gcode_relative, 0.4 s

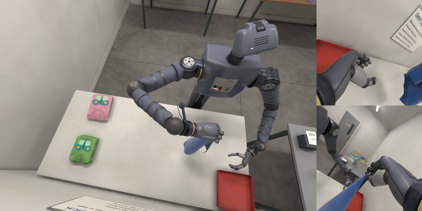R 436 -69 628, -4 57 -82, -6 82 57, 0, tips 15 45 122, 21 56 125, 4 54 124, -12 51 122, -28 53 109. L 487 185 221, 8 -94 -35, -100 -8 0, 47, tips 15 -16 124, 21 -78 125, 4 -78 125, -13 -78 121, -27 -80 110. Base. Camera 645 -305 1298, -41 -6 -91, -16 99 1

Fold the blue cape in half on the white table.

T1 G91 G1 X-3.6 Y2.7 Z-0.2 A0.0 B0.0 C1.5 S0.0
T2 G91 G1 X2.2 Y-1.0 Z4.1 A1.2 B-0.1 C-3.9 S46.8
T2 M100 (ring) 0.0 -1.2 0.0
